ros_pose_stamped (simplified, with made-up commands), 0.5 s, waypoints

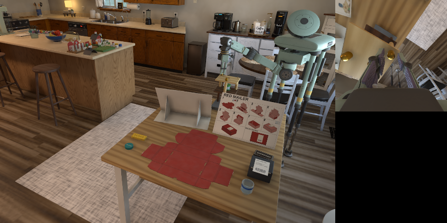R 731 -325 308, 0 0 -100, -62 -79 0, 34. Base. Camera 2332 757 927, -59 -65 -48, -75 67 2
pose: {position: {x: 0.7310, y: -0.3249, z: 0.3077}, orientation: {x: -0.945, y: 0.327, z: -0.001, w: 0.001}}
gripper: {position: 0.0338}
base: {forward: 0.0000, left: 0.0000, turn_left: 0.000}

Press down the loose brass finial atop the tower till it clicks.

pose: {position: {x: 0.7306, y: -0.3245, z: 0.3218}, orientation: {x: -0.945, y: 0.327, z: -0.001, w: 0.001}}
gripper: {position: 0.0098}
base: {forward: 0.0001, left: -0.0002, turn_left: 0.000}
